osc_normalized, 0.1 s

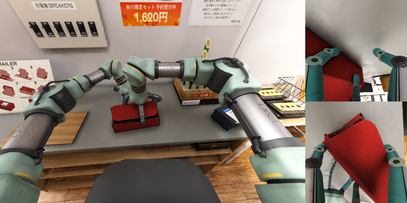R 497 61 104, 22 3 -98, -64 76 -12, 142, tips 0 -84 146, 69 40 148, -73 42 146. L 606 107 40, -12 -39 -91, 98 11 -17, 93, tips 0 55 147, 47 -27 147, -47 -26 147. Base. Head 0 42. Camera 110 1 498, 74 0 -67, 0 -100 0

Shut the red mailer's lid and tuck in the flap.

[0.000, 0.000, 0.000, 0.000, 0.000, 0.000, -0.89, 0.000, 0.011, 0.000, 0.015, 0.004, -0.003, 0.000, 0.000, 0.000, 0.000, 0.000, 0.000, 0.000, 0.000, 0.000, -0.37, 0.000, 0.000, 0.000, 0.000, 0.000, 0.000, 0.000, 0.000, 0.000, 0.000, 0.000, 0.000, 0.000, 0.000]
